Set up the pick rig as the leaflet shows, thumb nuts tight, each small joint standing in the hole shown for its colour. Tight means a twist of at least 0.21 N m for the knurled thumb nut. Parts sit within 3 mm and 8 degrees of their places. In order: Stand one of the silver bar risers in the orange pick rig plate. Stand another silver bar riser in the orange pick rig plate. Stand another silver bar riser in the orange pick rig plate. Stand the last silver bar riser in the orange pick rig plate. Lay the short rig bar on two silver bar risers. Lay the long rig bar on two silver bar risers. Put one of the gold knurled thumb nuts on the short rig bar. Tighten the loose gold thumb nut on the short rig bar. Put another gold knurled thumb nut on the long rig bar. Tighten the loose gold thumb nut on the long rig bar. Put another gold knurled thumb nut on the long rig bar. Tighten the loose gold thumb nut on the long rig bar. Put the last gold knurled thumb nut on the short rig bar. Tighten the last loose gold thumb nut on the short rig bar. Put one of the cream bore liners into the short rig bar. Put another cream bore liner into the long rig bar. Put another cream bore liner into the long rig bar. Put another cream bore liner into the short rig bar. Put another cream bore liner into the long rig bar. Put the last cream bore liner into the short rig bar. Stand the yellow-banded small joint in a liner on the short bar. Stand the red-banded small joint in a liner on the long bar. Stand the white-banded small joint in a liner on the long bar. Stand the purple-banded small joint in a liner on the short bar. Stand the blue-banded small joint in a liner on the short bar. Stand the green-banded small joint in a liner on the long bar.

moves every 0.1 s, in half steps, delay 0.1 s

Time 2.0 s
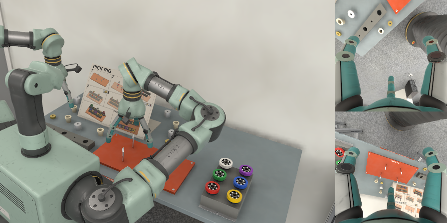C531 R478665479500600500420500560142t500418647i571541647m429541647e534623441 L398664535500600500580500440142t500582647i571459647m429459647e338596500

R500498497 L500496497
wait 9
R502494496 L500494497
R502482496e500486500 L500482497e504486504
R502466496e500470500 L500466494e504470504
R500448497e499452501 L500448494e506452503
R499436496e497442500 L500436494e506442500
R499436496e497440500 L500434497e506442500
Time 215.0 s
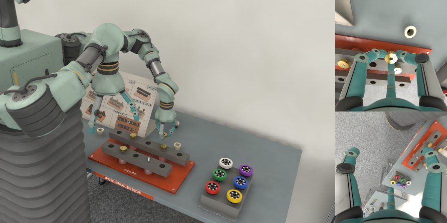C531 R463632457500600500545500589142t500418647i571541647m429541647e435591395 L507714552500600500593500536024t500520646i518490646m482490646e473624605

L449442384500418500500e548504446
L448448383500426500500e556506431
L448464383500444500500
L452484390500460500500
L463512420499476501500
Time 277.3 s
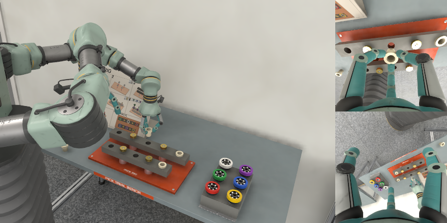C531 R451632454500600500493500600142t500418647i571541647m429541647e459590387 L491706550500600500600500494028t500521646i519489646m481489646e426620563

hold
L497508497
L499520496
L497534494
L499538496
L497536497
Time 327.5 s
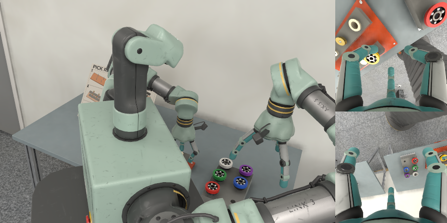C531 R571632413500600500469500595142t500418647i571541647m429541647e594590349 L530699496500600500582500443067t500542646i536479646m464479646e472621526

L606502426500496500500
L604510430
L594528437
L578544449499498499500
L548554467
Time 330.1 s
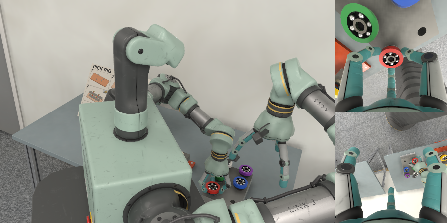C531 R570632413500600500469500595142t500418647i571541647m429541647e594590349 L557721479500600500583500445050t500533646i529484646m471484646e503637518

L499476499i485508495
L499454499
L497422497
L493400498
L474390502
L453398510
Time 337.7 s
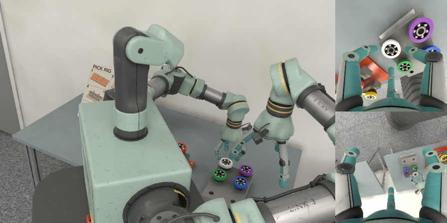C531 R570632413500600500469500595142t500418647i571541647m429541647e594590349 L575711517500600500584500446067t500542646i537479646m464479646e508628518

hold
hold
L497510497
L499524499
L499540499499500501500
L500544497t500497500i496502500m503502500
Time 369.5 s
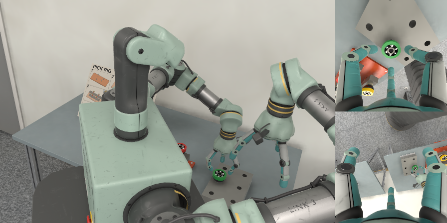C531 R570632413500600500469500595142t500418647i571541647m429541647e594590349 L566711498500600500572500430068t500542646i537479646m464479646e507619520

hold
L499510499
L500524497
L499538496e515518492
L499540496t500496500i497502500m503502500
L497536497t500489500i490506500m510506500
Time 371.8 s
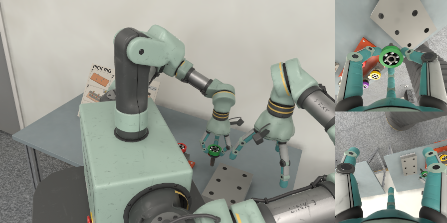C531 R570632413500600500469500595142t500418647i571541647m429541647e594590349 L552691505500600500572500430050t500533646i529484646m471483646e485609526

L373492556
L373494556
L373494556
L374492557
L375492562
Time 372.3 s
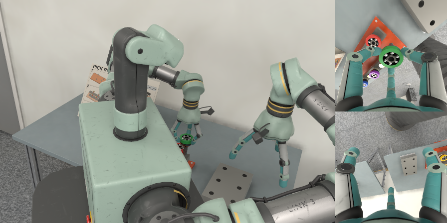C531 R570632413500600500469500595142t500418647i571541647m429541647e594590349 L527690517500600500572499430050t500533646i529484646m471483646e459613525

L376492566
L379492572e390534456
L383494573500502500500e406530456
L387492578e421524458
L388494579e437512463
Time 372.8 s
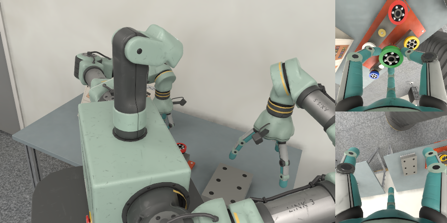C531 R570632413500600500469500595142t500418647i571541647m429541647e594590349 L501690532501600499572499430050t500533646i529484646m471483646e432621516

L388492582e451504469
L390494584e462498475
L389492586e467492479
L390492584e481494488
L393492581
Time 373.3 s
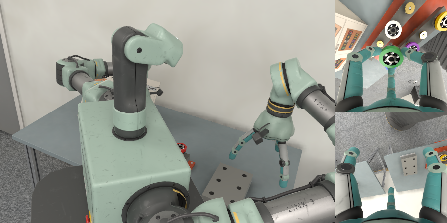C531 R570632413500600500469500595142t500418647i571541647m429541647e594590349 L477690550501600499571499430050t500533646i529484646m471483646e420623509

L400492574
L416492562
L437492546
L465492527
L482494510
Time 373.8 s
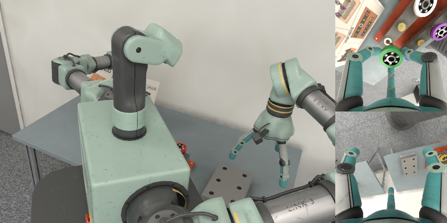C531 R570632413500600500469500595142t500418647i571541647m429541647e594590349 L456689566501600499571499430050t500533646i529484646m471483646e418620507

hold
L499494496501500501500
hold
hold
hold
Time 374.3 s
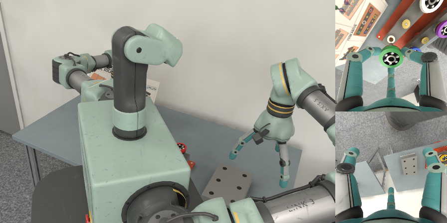C531 R570632413500600500469500595142t500418647i571541647m429541647e594590349 L455690567500600500571500430050t500533646i529484646m471483646e418620507

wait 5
L500492497
hold
hold
L499508496e507512505
L500524494e507522502
L500540494e510524505
L500544497
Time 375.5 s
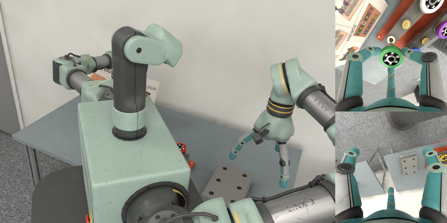C531 R570632413500600500469500595142t500418647i571541647m429541647e594590349 L455692567500600500571500430050t500533646i529484646m471483646e419623508

L500542497
L500534497
L499524496
L499518496i485507495
L499516496
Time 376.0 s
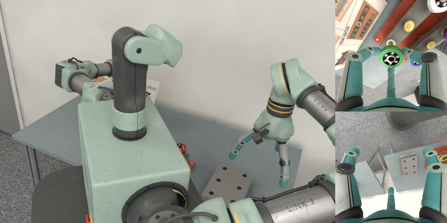C531 R570632413500600500469500595142t500418647i571541647m429541647e594590349 L455702567500600500571500430050t500533646i529484646m471483646e420625508

L499514496
L497508497
hold
hold
hold
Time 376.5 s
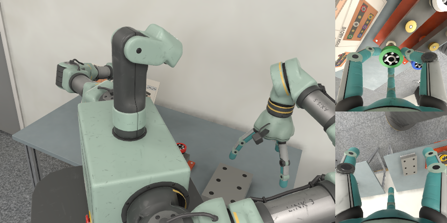C531 R570632413500600500469500595142t500418647i571541647m429541647e594590349 L455705567500600500571500430050t500533646i529484646m471483646e420626509

L499512496
L499530496e512520505
L499544496
L500540497
L500528497
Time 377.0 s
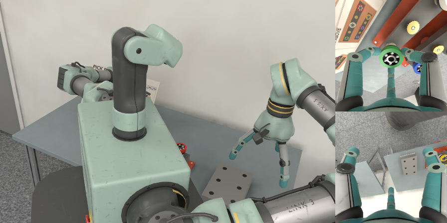C531 R570632413500600500469500595142t500418647i571541647m429541647e594590349 L455712567500600499571500430050t500533646i529483646m471483646e422629509

L500516497t500492498i489506497m512506497
L497506497t500497499i496502499m504502499
Lt500501500i501500500m499500500
Lt500502500i502499500m498499500
L499496496t500503500i503498500m497498500
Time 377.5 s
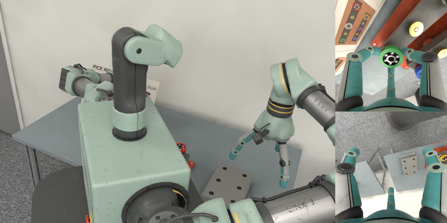C531 R570632413500600500469500595142t500418647i571541647m429541647e594590349 L455714567500600500571500430054t500535646i531483646m470483646e423630509

L499488496t500503500m497498500
L502476493t500503500
L508464488i502499500m498499500
L518456478500502500500t500504500i504498500m497498500
L530452470500514500500t500513500i511494500m489494500
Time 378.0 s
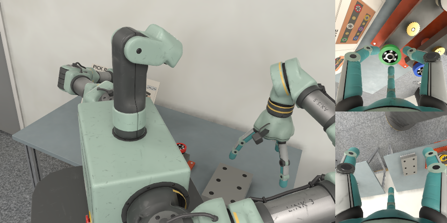C531 R570632413500600500469500595142t500418647i571541647m429541647e594590349 L457710566500600500571500429061t500539646i534481646m466481646e421628509

L540448461500526500500t500514500i512493500m488493500e490486495
L546448456500534500500
L549450453500538500500i505497500m495497500
L551452452500538500500
L551454452500540500500
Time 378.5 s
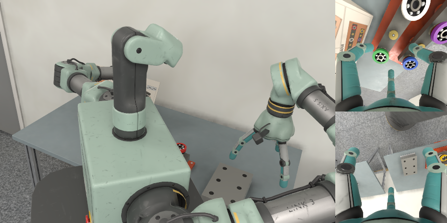C531 R570632413500600500469500595142t500418647i571541647m429541647e594590349 L466700557500600500553500415088t500552646i545474646m455474646e419624508

L551454452499538499500
L548456454499538499500e507484507
L543460458499534499500e511490509
L536464465500532500500e510494508
L528470472500524500500
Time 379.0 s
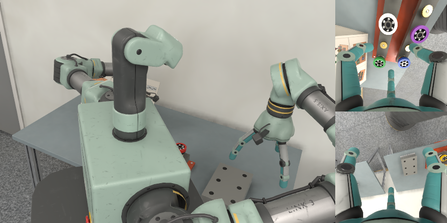C531 R570632413500600500469500595142t500418647i571541647m429541647e594590349 L477691548500600500528500404089t500552646i545474646m455474646e419621508

L521478478500516500500
L512486484
hold
L499496496
hold
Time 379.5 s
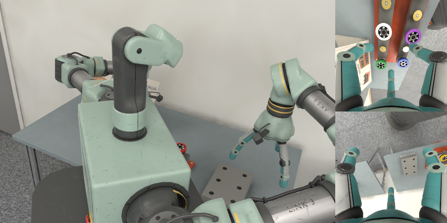C531 R570632413500600500469500595142t500418647i571541647m429541647e594590349 L480689546500600500521500402089t500552646i545474646m455474646e420620509

hold
hold
hold
hold
hold
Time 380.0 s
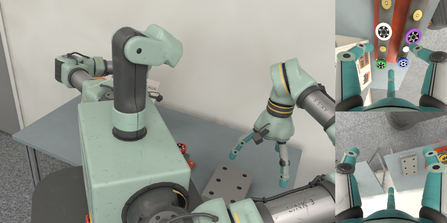C531 R570632413500600500469500595142t500418647i571541647m429541647e594590349 L480689546500600500521500402089t500552646i545474646m455474646e420620509

hold
hold
hold
hold
hold
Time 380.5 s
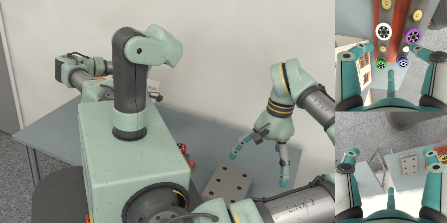C531 R570632413500600500469500595142t500418647i571541647m429541647e594590349 L480689546500600500521500402089t500552646i545474646m455474646e420620509

done
